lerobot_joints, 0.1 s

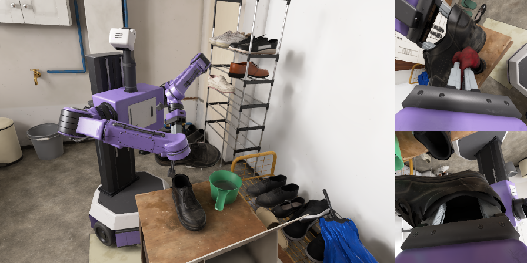R joints 123 46 52 88 24 -113 -70, 431 -161 771, -56 59 -58, -72 -69 -2, 76. L joints 140 19 69 117 92 50 -27, 406 -94 793, 40 -45 -80, -81 24 -54, 11. Torso joints 420. Base. Camera 951 -834 1277, -46 77 -43, 84 54 6
{"right_j1.pos": 123.4, "right_j2.pos": 45.8, "right_j3.pos": 51.5, "right_j4.pos": 88.3, "right_j5.pos": 23.9, "right_j6.pos": -112.9, "right_j7.pos": -69.7, "right_grip.pos": 81, "left_j1.pos": 139.6, "left_j2.pos": 19.1, "left_j3.pos": 69.0, "left_j4.pos": 116.7, "left_j5.pos": 91.6, "left_j6.pos": 49.8, "left_j7.pos": -27.5, "left_grip.pos": 12, "t1.pos": 419.6, "forward.pos": 0.0, "left.pos": 0.0, "turn_left.pos": 0.0}

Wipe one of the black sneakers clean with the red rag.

{"right_j1.pos": 123.3, "right_j2.pos": 46.2, "right_j3.pos": 51.8, "right_j4.pos": 88.5, "right_j5.pos": 24.1, "right_j6.pos": -112.3, "right_j7.pos": -70.3, "right_grip.pos": 100, "left_j1.pos": 143.0, "left_j2.pos": 7.5, "left_j3.pos": 73.8, "left_j4.pos": 114.9, "left_j5.pos": 91.2, "left_j6.pos": 48.9, "left_j7.pos": -14.8, "left_grip.pos": 7, "t1.pos": 419.4, "forward.pos": 0.2, "left.pos": 0.0, "turn_left.pos": 0.0}
